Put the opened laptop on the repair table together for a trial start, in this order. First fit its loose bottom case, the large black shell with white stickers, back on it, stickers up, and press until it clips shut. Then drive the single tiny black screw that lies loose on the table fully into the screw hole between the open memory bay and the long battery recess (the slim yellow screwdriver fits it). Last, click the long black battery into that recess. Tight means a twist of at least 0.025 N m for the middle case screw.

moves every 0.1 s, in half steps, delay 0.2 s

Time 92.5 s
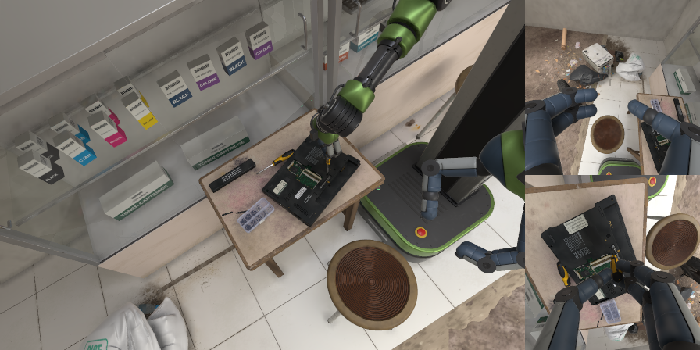C561 R515696371506600495568493427000t500493644i512513646m488506646e578603418 L537593274434564461449499586038t500528629i512473630m488473630e638604327

R501498496498354502500
R499500496498372502500
R499500496496394503500
R497500496496416503500
R498500498496436503500
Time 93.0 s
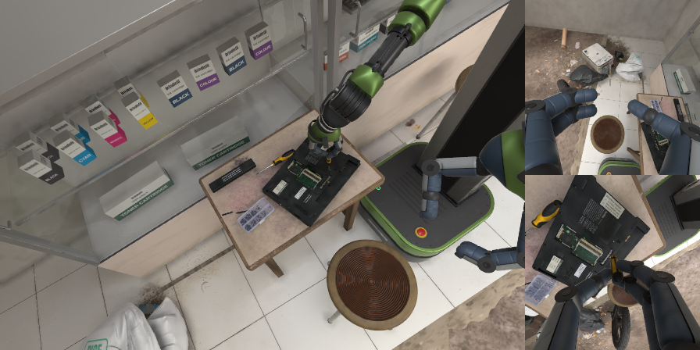C561 R515696370508600503598492516000t500493644i512513646m488506646e586604426 L537592274434564461449499586038t500528629i512473630m488473630e638604327

R498500498498454502500t500511495i500486494m500495498
R500500498498470502500t500508497i500488495m500497499
hold
hold
Rt500509496
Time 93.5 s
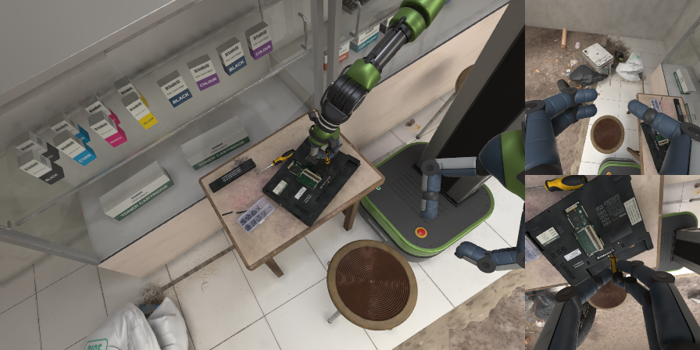C561 R515697370505600503588494547001t500492645i512513646m488506646e588604427 L537593274434564461449499586038t500528629i512473630m488473630e638604327

hold
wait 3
R498500500
R494500499
hold
hold
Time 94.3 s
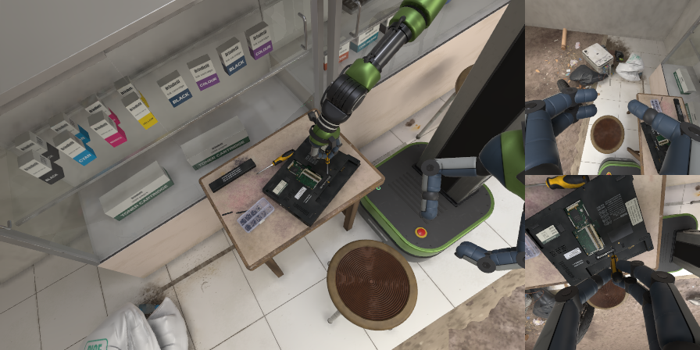C561 R515697370505600503588494547001t500492645i512513646m488506646e588604427 L537593274434564461449499586038t500528629i512473630m488473630e638604327

hold
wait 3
R500502500
R500504500
hold
R502504502
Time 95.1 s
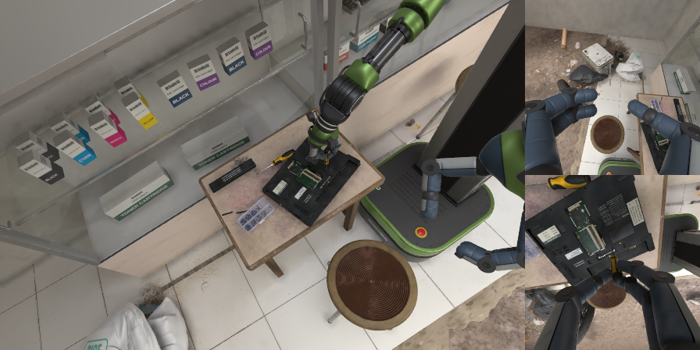C561 R514697370505600503588494547001t500492645i512513646m488506646e587604427 L537592274434564461449499586038t500528629i512473630m488473630e638604327

hold
R502502502
hold
Rm500496498
Rt500511495i500486495m500495498
Rt500513494i500485494m500494497
Rt500513493m500493497
hold
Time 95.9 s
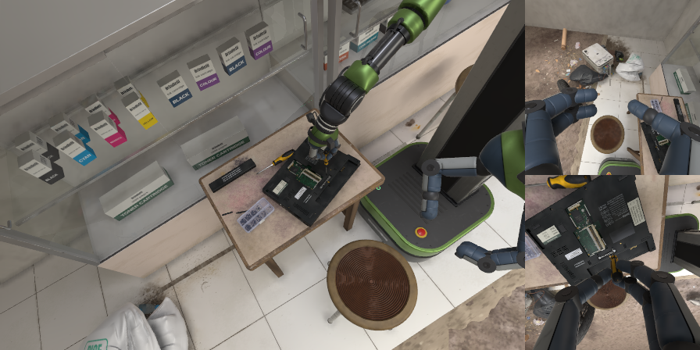C561 R514698370505600503588494547000t500493644i512514646m488506646e586604426 L537593274434564461449499586038t500528629i512473630m488473630e638604327

hold
R507502505499522504500
R511502508499548506500
R511502508499580506500
R507500507499602504500
R501500506499620504500
R499502506499634504500
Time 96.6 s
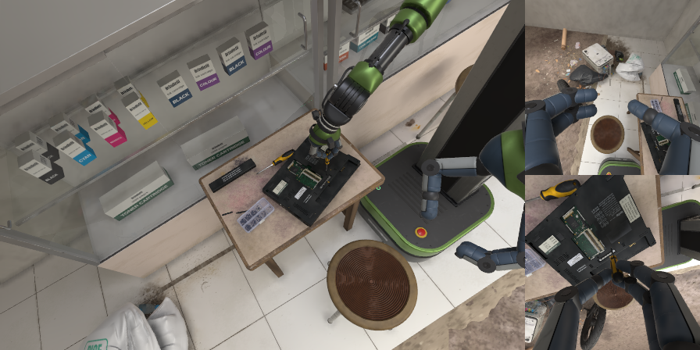C561 R515698370504600502596495528000t500493644i512514646m488506646e587604427 L537592274434564461449499586038t500528629i512473630m488473630e638604327

R499502504501644504500
R499500506502648502500
R501500506504648501500
R503502506504648501500
R505502505504650499500
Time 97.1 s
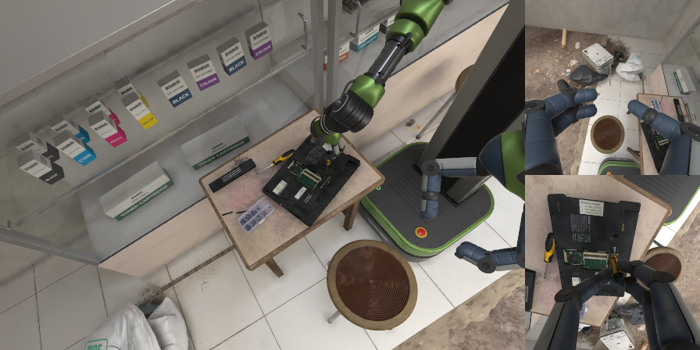C561 R515698371503600497580496440000t500493644i512514646m488506646e580604419 L537593274434564461449499586038t500528629i512473630m488473630e638604327

R505500505504650499500
R507500505502650498500
R507502505502648498500
R508502503502648498500t500512495i500484493
R506502501503648496500
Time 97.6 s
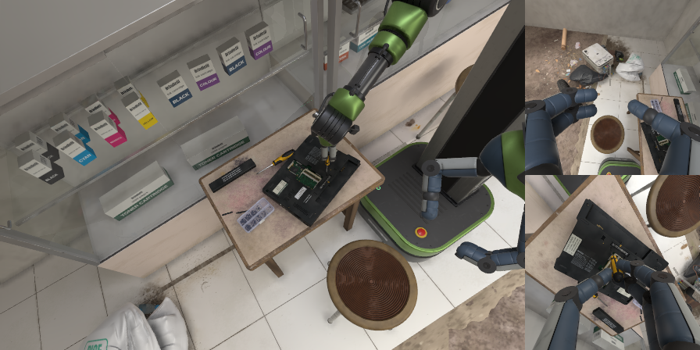C561 R516698371499600496478496403000t500493644i512514646m488506646e567601408 L537593274434564461449499586038t500528629i512473630m488473630e638604327

R506502501501650496500
R504502499500650498500
R504502499500650498500
R504502499500648498500
R504502499498648498500
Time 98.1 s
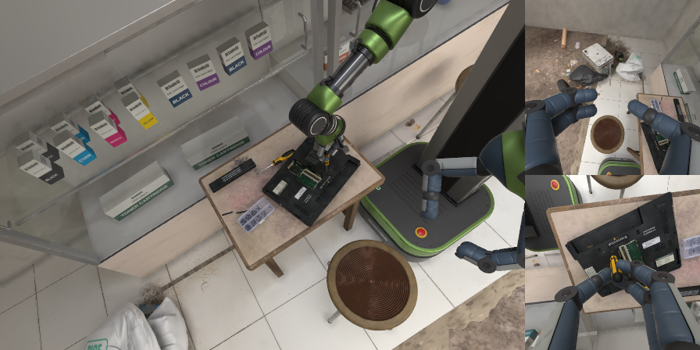C561 R516698371496600499405496470000t500493644i512513646m488505646e564600411 L537593274434564461449499586038t500528629i512473630m488473630e638604327

R504502499498650498500
R502502498498650498500
R502502498498650500500
R500502498498650500500
R500502500498650500500
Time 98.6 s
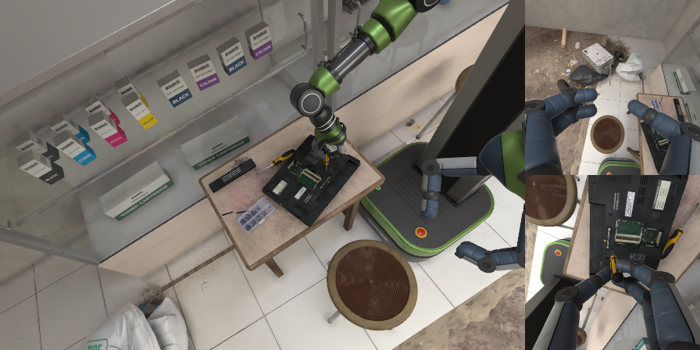C561 R516698370497600503419496559000t500493644i512513646m488505646e571602417 L537592274434564461449499586038t500528629i512473630m488473630e638604327

R500502500498646500500
R500504500498638502500
R500504500497626504500
R500504500497612504500
R498502500497594504500
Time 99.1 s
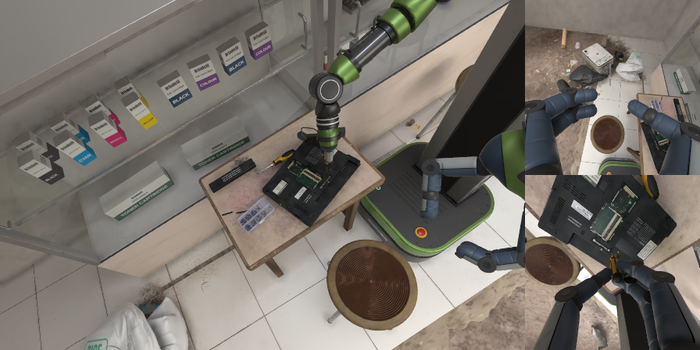C561 R516698370501600505518495598000t500493644i512513646m488505646e586604426 L537592274434564461449499586038t500528629i512473630m488473630e638604327

R498500498496572503500
R498500498497552504500
R500502500498530502500
hold
hold
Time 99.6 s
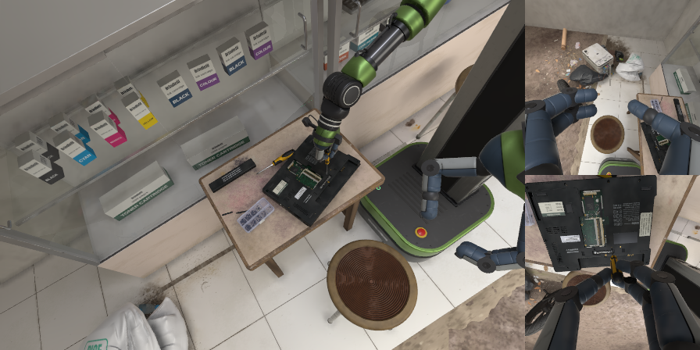C561 R515698370502600503566497575000t500493644i512513646m488505646e589604428 L537593274434564461449499586038t500528629i512473630m488473630e638604327

hold
hold
R502494500
R502488500502500500500
R502488498502496500500t500511495i500486494m500496498
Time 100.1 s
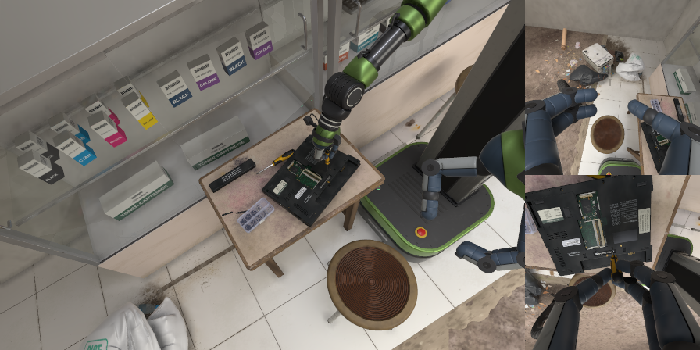C561 R515698370502600502571497571000t500493644i512513646m488505646e589604428 L537592274434564461449499586038t500528629i512473630m488473630e638604327

R502490498500486500500t500508496i500488495m500498499
R504494501500466500500
R504496501500446500500
R502496500500422500500
R502498498498402500500
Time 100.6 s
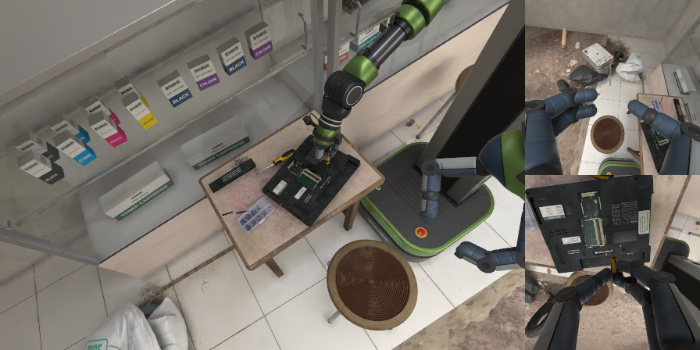C561 R516697370502600503565496575000t500492644i512513646m488506646e589604428 L537592274434564461449499586038t500528629i512473630m488473630e638604327

R502498498498384500500
R504498501498368500500t500510496i500487495m500496499
R504496501496356499500t500512495i500486494m500495498
R506498501496348497500t500513494i500485494m500494498
R506498503498346498500m500494497
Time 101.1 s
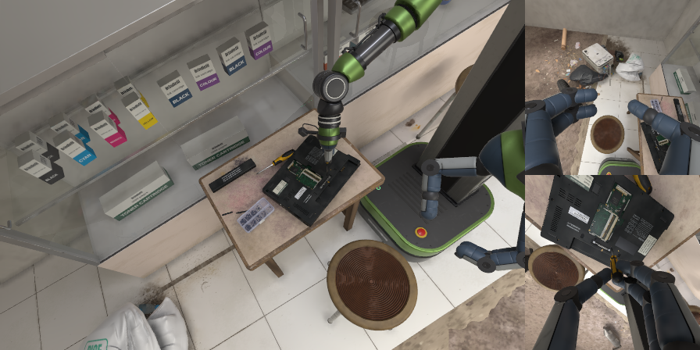C561 R516697370499600505493495600000t500492644i512513646m488506646e583604424 L537593274434564461449499586038t500528629i512473630m488473630e638604327

R503498504498346498500i500484493
R503498506500346498500
R503498506500346498500
R503498508502346498500
R503498508502346498500
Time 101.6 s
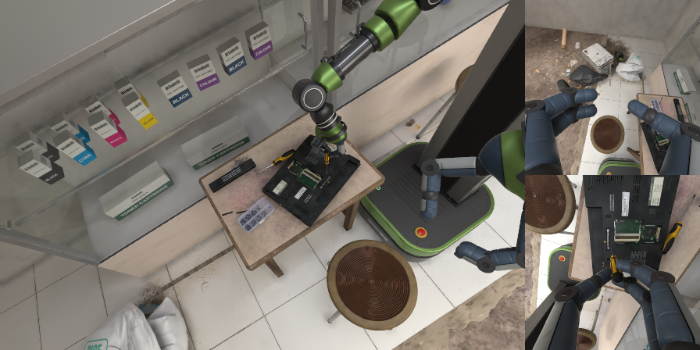C561 R517697370496600500408496540000t500493644i512513646m488505646e569602416 L537593274434564461449500586038t500528629i512473630m488473630e638604327

R501496508504346499500
R499496506504346501500
R497496506502346500500
R497498506502346500500
R497500504502346500500
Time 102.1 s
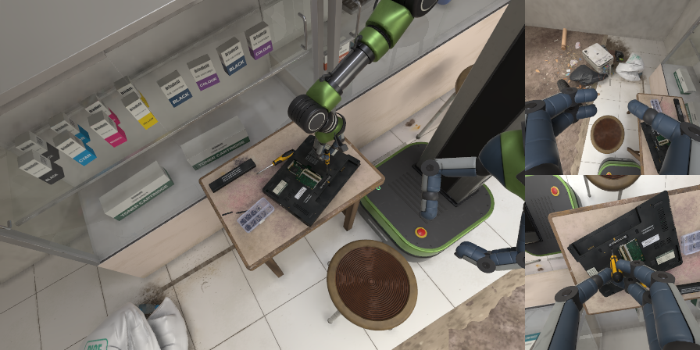C561 R517696371498600496422496437000t500493644i512513646m488505646e565600409 L537593274434564461449500586038t500528629i512473630m488473630e638604328

R497498504502346500500
R496498501502346502500
R498498502502346502500
R498498500500346502500
R498498498500346502500
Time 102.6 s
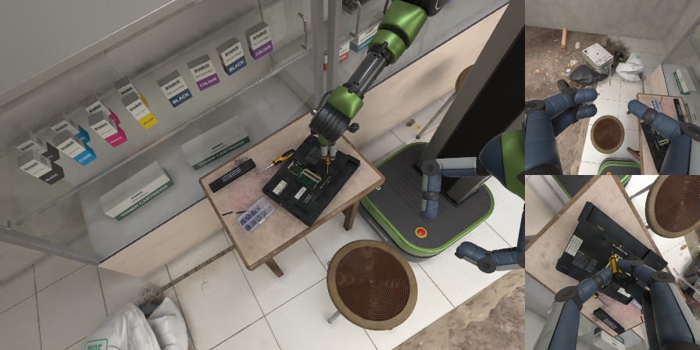C561 R516696371502600496509496400000t500493644i512513646m488505646e571602411 L537593274434564461449499586038t500528629i512473630m488473630e638604327

R498498498500344502500
R499498496498344502500
R498498498497354504500
R501500496497370504500
R499500496496394503500
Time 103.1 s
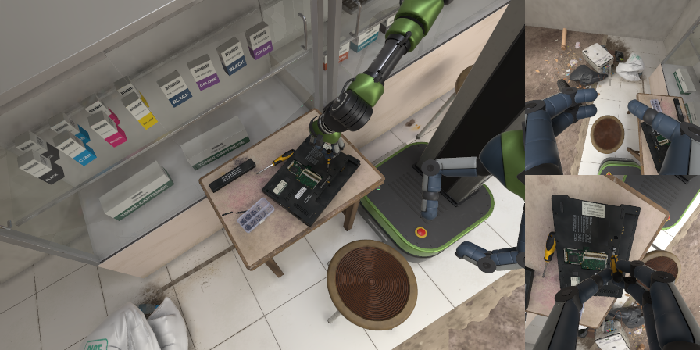C561 R515696371506600500596495473000t500493644i512513646m488505646e584604424 L537592274434564461449499586038t500528629i512473630m488473630e638604327

R499500496496416503500
R496500497496436503500
R498500500498454502500t500511495i500486494m500496499
R500500500498470502500t500508496i500488495m500498499
hold
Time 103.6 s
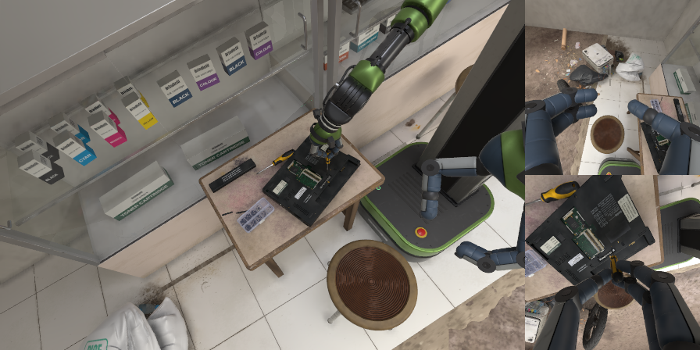C561 R515697370503600502592496539000t500493644i512513646m488505646e588604428 L537593274434564461449499586038t500528629i512473630m488473630e638604327

R502500500
R502500500500498500500
hold
hold
hold
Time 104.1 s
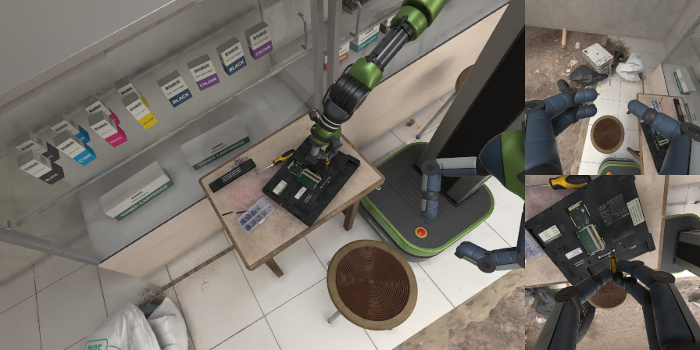C561 R515697370503600502588496548000t500492644i512514646m488506646e589604428 L537593274434564461449499586038t500528629i512473630m488473630e638604327

R500498502
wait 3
R504500503
R506500503
R506502503
hold
R502504502
hold
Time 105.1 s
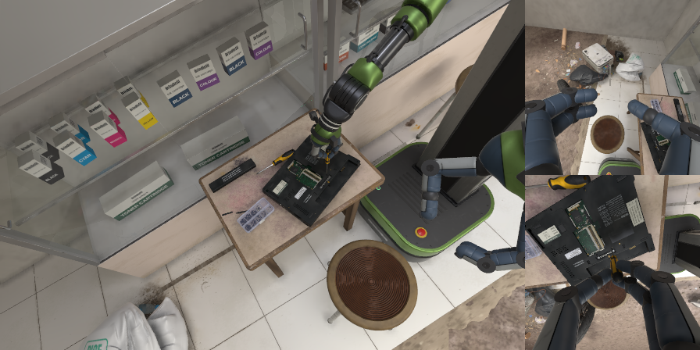C561 R515697370503600502588496548000t500492644i512514646m488506646e589604428 L537593274434564461449499586038t500528629i512473630m488473630e638604327

R500504500
hold
R502502500
hold
hold
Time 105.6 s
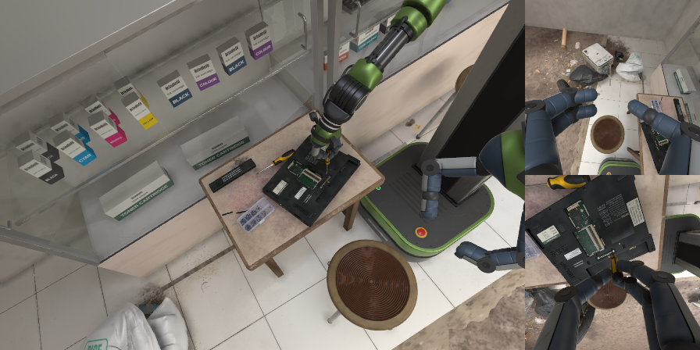C561 R515698370503600502588497548000t500492644i512514646m488506646e588604428 L537593274434564461449499586038t500528629i512473630m488473630e638604327

hold
Rt500510496i500487495m500497499
Rt500512495i500485494m500495498
Rt500513494i500484493m500494498
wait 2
R500500502500522498500
R498502502503548496500
R498502502502580498500
R499500504502602500500
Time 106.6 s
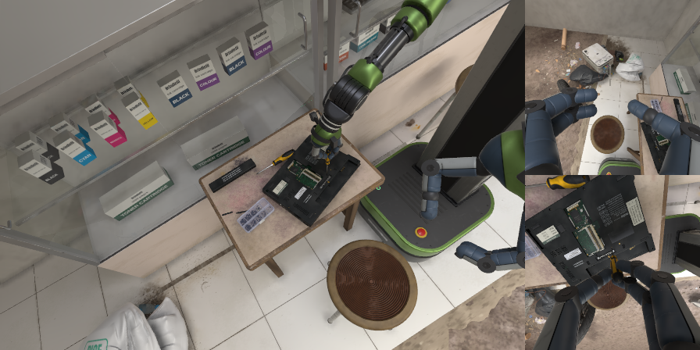C561 R515698370504600502590496543000t500493644i512513646m488505646e588604427 L537592274434564461449499586038t500528629i512473630m488473630e638604327

R499500506500622502500
R499500506500634502500
R499500506502644502500
R501500506504648503500
R503500506504648501500
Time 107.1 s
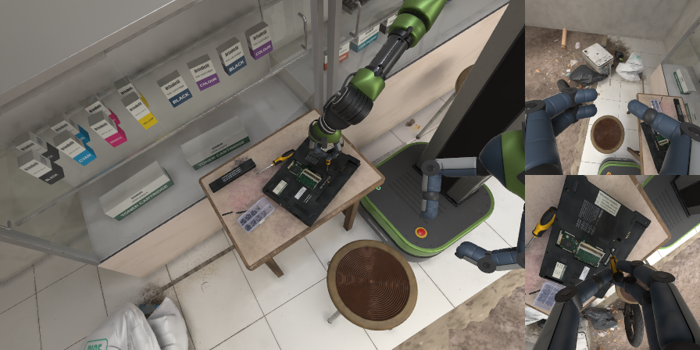C561 R515698371506600499597494478000t500493644i512513646m488505646e584604423 L537593274434564461449499586038t500528629i512473630m488473630e638604327

R505500507504648501500
R505500505502648500500
R505500505502648498500
R508500503502648498500
R508500503503650496500
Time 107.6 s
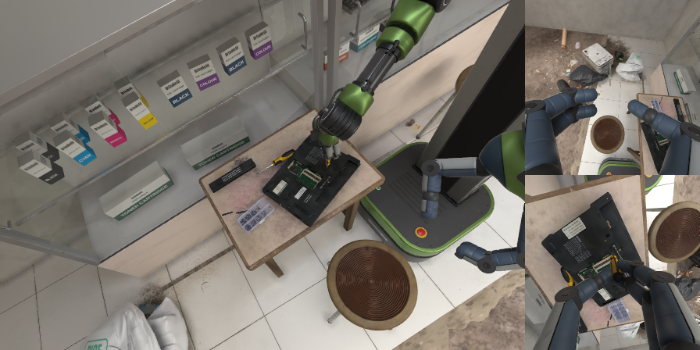C561 R516698371501600495530494405000t500493644i512513646m488505646e574602413 L537593274434564461449499586038t500528629i512473630m488473630e638604327

R508500501503650496500
R506500501501648496500
R506500499500648498500
R506502499500648498500
R506502497500650498500
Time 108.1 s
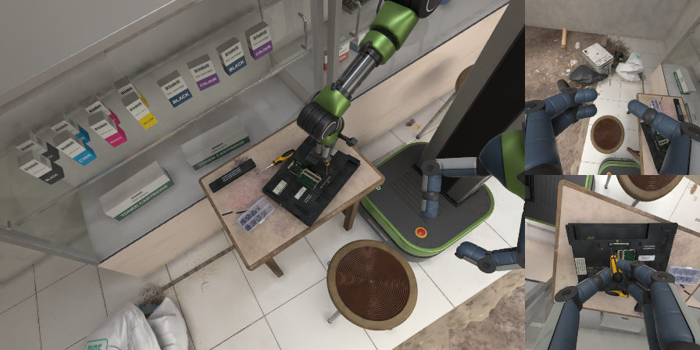C561 R516698371496600496425494434000t500493644i512513646m488505646e565600409 L537593274434564461449499586038t500528629i512473630m488473630e638604327

R504502497498650498500
R503500496498650498500
R503502496498650498500
R503502496498650500500
R501502496498650500500
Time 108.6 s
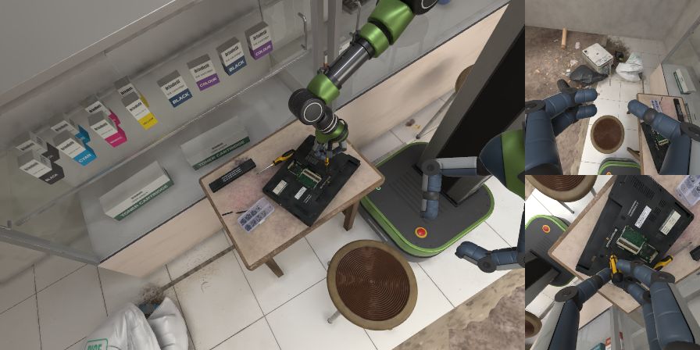C561 R517698371495600502405494531000t500493644i512513646m488505646e569602416 L537592274434564461449499586038t500528629i512473630m488473630e638604327

R501502496498648500500
R498502498496648501500
R498502500496646501500
R498502500498640502500
R498502500498630502500
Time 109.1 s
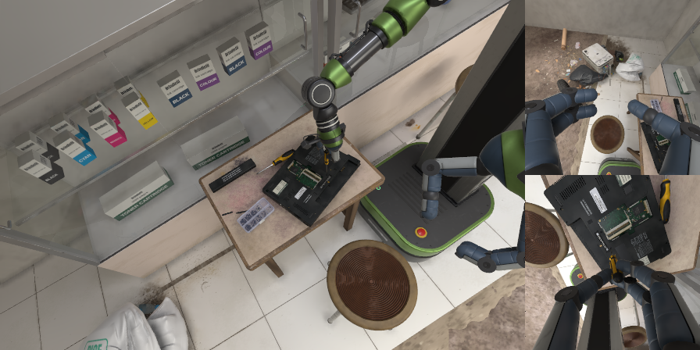C561 R516698370498600506469494595000t500493644i512513646m488505646e579604422 L537592274434564461449499586038t500528629i512473630m488473630e638604327

R498502500497614504500
R498502498497594504500
R498500498497570504500
R498500498497548504500
R500502500498528502500
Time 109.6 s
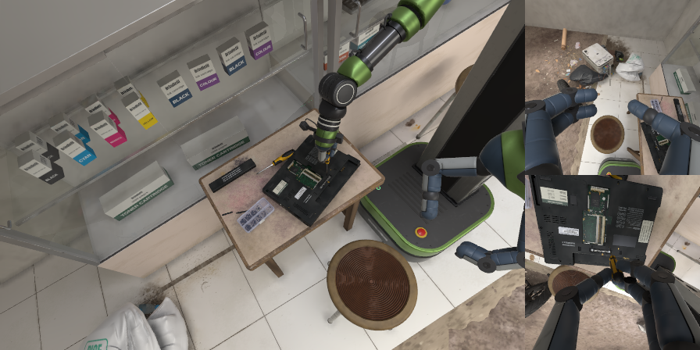C561 R516698370503600505558494581000t500493644i512513646m488505646e588604427 L537592274434564461449499586038t500528629i512473630m488473630e638604327

hold
hold
hold
hold
R502496500
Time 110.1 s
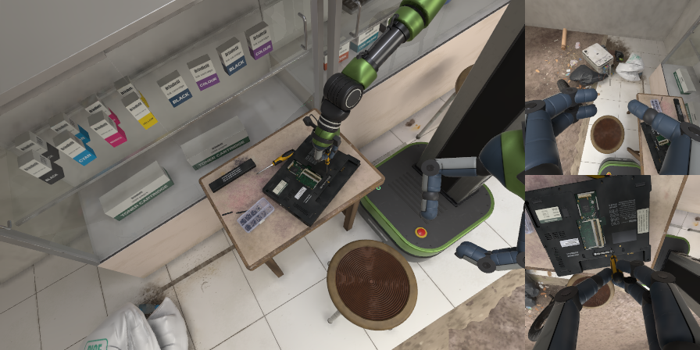C561 R515698370503600504571495571000t500493644i512513646m488505646e588604427 L537592274434564461449499586038t500528629i512473630m488473630e638604327

R500490500502500500500
R500488500502494500500
R500488500500486500500t500508497i500488495m500497499
R504494501500468500500
R504496501500446500500
R504498501500420500500
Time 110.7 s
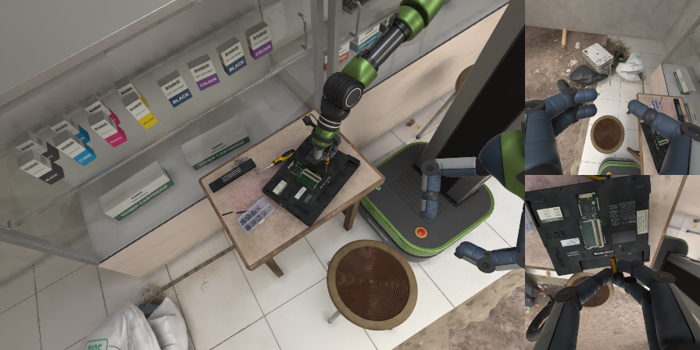C561 R515697370503600505567494574000t500492644i512513646m488506646e588604428 L537593274434564461449499586038t500528629i512473630m488473630e638604327

R504498499498400500500
R504498499498384500500m500497498
R504498499498368500500t500511495i500486495m500496498
R504496499498356500500t500513494i500485494m500494497
R504498501498350500500
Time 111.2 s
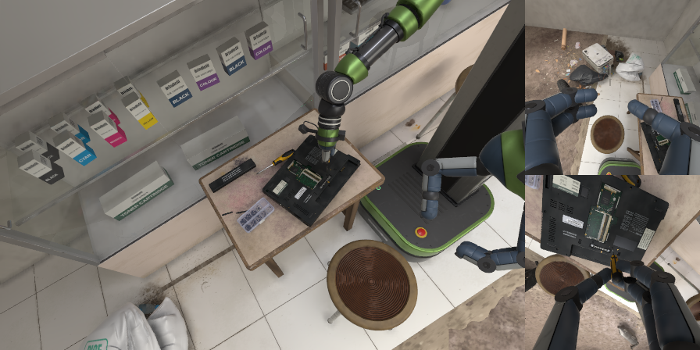C561 R516697370501600507521493598000t500492645i512513646m488505646e586604426 L537592274434564461449499586038t500528629i512473630m488473630e638604327

R506498503498346498500
R505498505498346498500
R505496507501346496500
R503496506500346498500
R503498506502346498500
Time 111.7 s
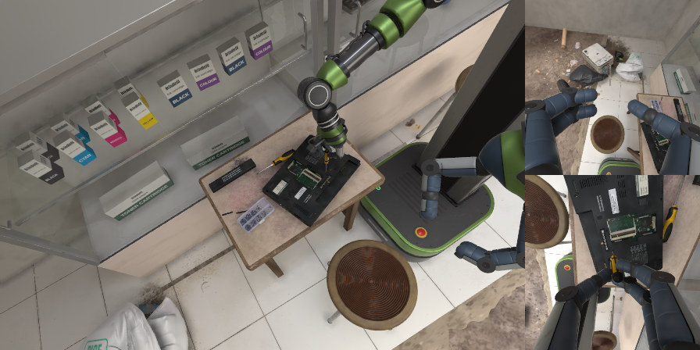C561 R517697370494600503426494567000t500493644i512514646m488505646e575603419 L537592274434564461449500586038t500528629i512473630m488473630e638604327

R501498508502346498500
R499498508502346498500
R499498508502346498500
R497498506502346500500
R497498504502346500500
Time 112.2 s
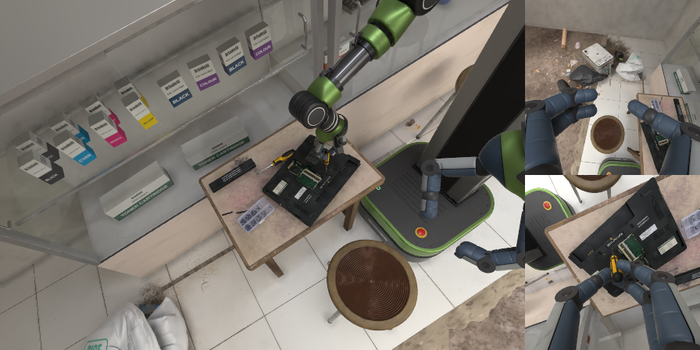C561 R517697371495600496411494455000t500493644i512514646m488505646e566601411 L537593274434564461449500586038t500528629i512473630m488473630e638604327

R496498503502346500500
R496498503502346502500
R498498502502346502500
R498498500502346502500
R498498500502346502500
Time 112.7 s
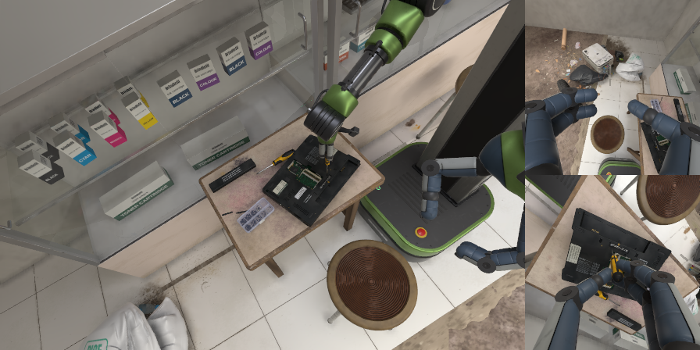C561 R516697372501600493488494401000t500493644i512514646m488505646e570601411 L537593274434564461449499586038t500528629i512473630m488473630e638604327

R498498500500346502500
R498498498500346502500
R499498496498346502500
R499498496498354502500
R499498496497370504500
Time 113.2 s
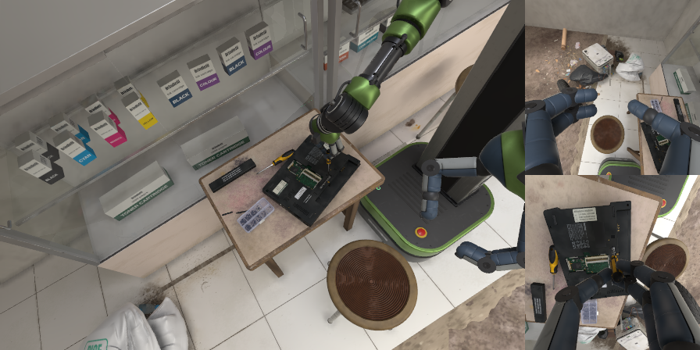C561 R515697371506600498582493443000t500493644i512514646m488505646e580604420 L537593274434564461449499586038t500528629i512473630m488473630e638604327

R499500496496394503500
R499500496496416503500
R498500498496436501500
R498500498498454502500t500511494i500486494m500496498
R498500498498470502500t500508496i500488495m500498499
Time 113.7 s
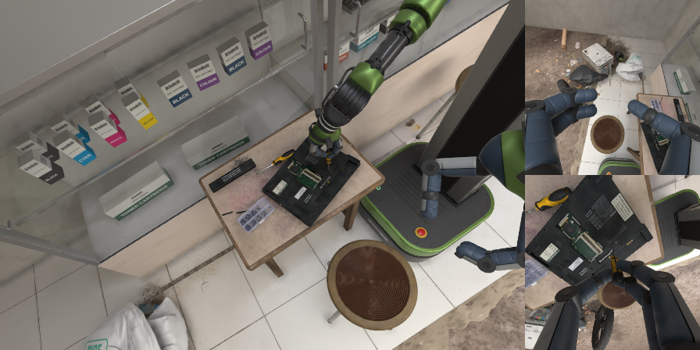C561 R515697370506600503595493532000t500493645i512514646m488505646e587604427 L537593274434564461449499586038t500528629i512473630m488473630e638604327

hold
hold
hold
hold
hold
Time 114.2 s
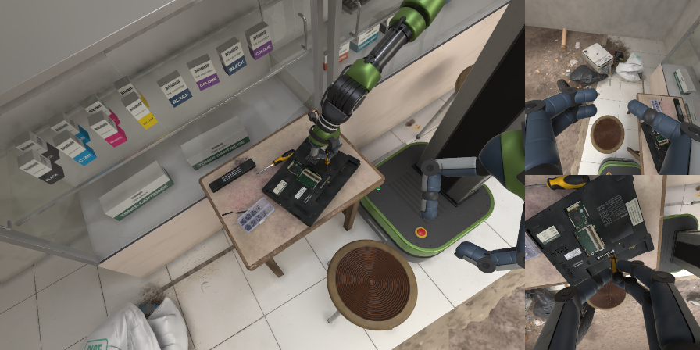C561 R515697370505600503588494548000t500492644i512514646m488506646e588604427 L537593274434564461449499586038t500528629i512473630m488473630e638604327

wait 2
R500500502
R499500504
R499502504
hold
R500504502
hold
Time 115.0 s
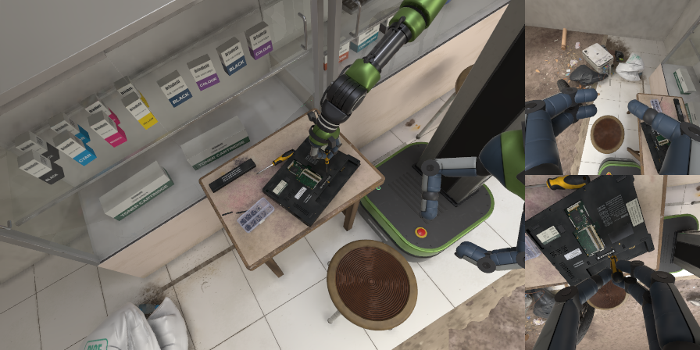C561 R514697370505600503588494548000t500492644i512514646m488506646e588604427 L537593274434564461449499586038t500528629i512473630m488473630e638604327

R500504500
R502502500
hold
Rt500510496i500487495m500497499
R502502502t500512494i500486494m500495498
Rt500513494i500484494m500494498
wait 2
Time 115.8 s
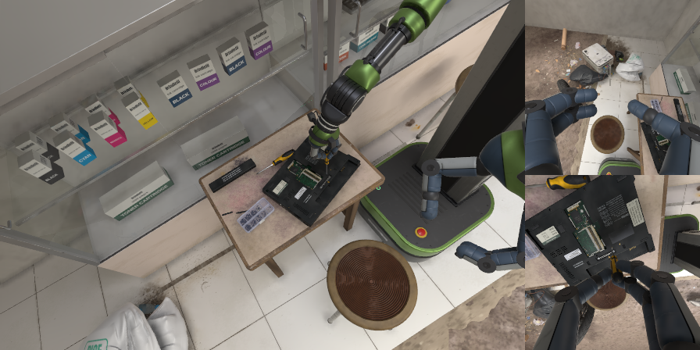C561 R514698370505600503588495548000t500493644i512514646m488505646e587604427 L537593274434564461449499586038t500528629i512473630m488473630e638604327

R504502503502522502500
R508502503502548502500
R507502505502580502500
R503502504500604502500
R499502506501624504500
R499502506501636504500
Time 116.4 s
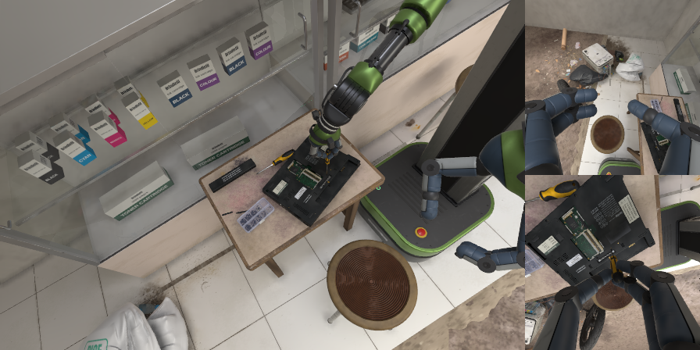C561 R515698370505600503596494528000t500493644i512513646m488505646e587604427 L537592274434564461449499586038t500528629i512473630m488473630e638604327

R499502506502644502500
R501502506502646502500
R503502506504646501500
R505502507504646501500
R505502507504648499500
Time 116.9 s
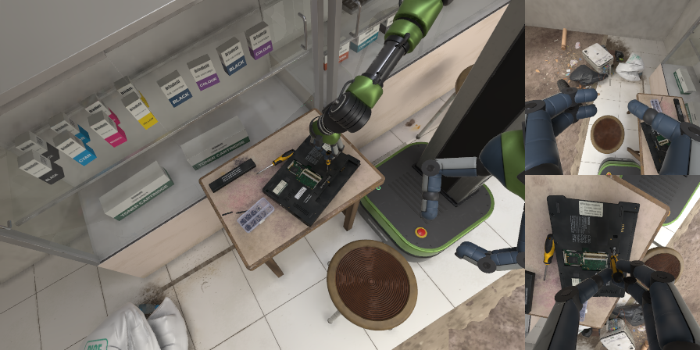C561 R515698371504600497573495432000t500493644i512513646m488505646e578603417 L537593274434564461449499586038t500528629i512473630m488473630e638604327

R507502505502648498500
R507502505502648498500
R508502503502646498500
R508502503502646498500
R508502501503646496500
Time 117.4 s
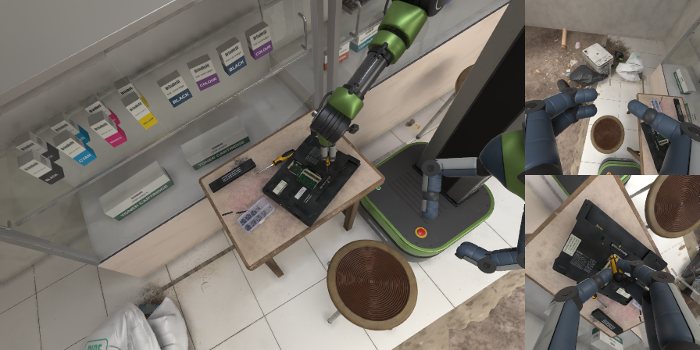C561 R516698371500600495489495401000t500493644i512513646m488505646e569601410 L537593274434564461449499586038t500528629i512473630m488473630e638604327

R506500501501648496500
R506500501501648496500
R506500499500648498500
R504500499500646498500
R504502497498646498500
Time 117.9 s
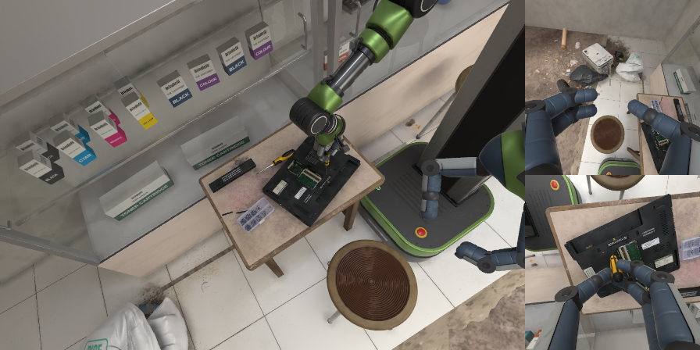C561 R516698371496600498405495468000t500493644i512513646m488505646e565600411 L537593274434564461449499586038t500528629i512473630m488473630e638604327

R503502496498646498500
R503502496498648500500
R502502498498648500500
R500502498498648500500
R500502500498648500500
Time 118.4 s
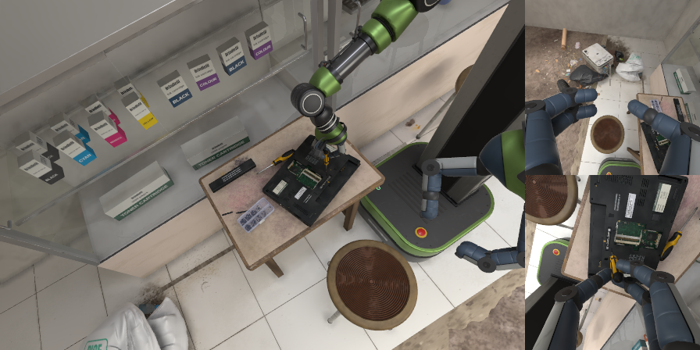C561 R516698370496600503424495565000t500493644i512513646m488505646e574603419 L537592274434564461449499586038t500528629i512473630m488473630e638604327

R498502500498646502500
R500502500498644502500
R498502500498630502500
R500502500497614504500
R498500498497590504500
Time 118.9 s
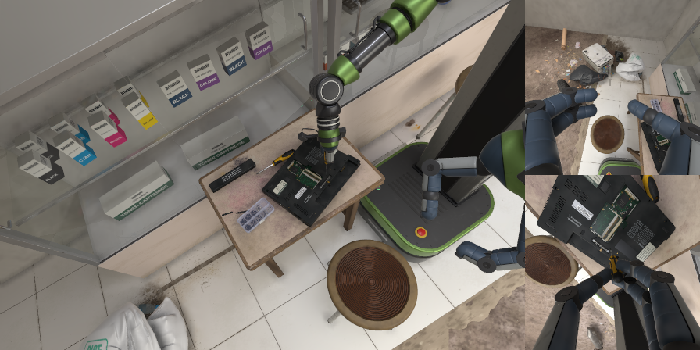C561 R516698370500600506516494599000t500493644i512513646m488505646e586604426 L537592274434564461449499586038t500528629i512473630m488473630e638604327

R500500498497566504500
R498500498497542504500
hold
hold
hold
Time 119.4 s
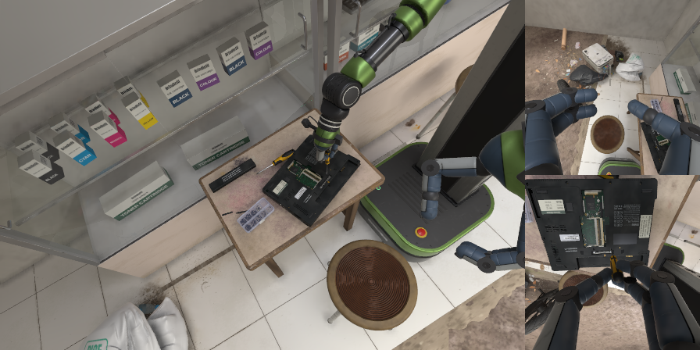C561 R515698370502600504564495577000t500493644i512513646m488505646e588604427 L537593274434564461449499586038t500528629i512473630m488473630e638604327

hold
hold
R502496502
R502490500
R502488500500494500500t500510495i500486493m500496498
R502488500500486500500t500508497i500487494m500498499
